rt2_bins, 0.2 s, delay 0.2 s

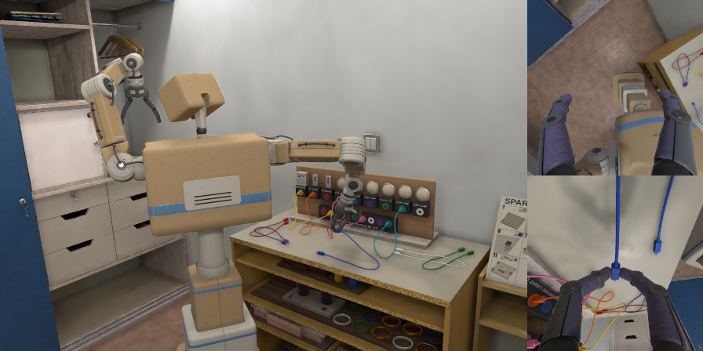R 58 -555 92, 31 14 -94, -33 94 4, 7, tips 0 -12 145, 0 12 146. L 333 198 588, 15 0 -99, 0 -100 0, 126, tips 0 75 146, 0 -74 147. Base. Camera -1449 216 741, 93 -28 -23, -30 -95 -5

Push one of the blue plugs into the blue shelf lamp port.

0 145 111 150 126 129 76 255 128 131 125 128 123 124 128 128 128 128 128 128 0 128 128 128 128 128 128 128 128 128
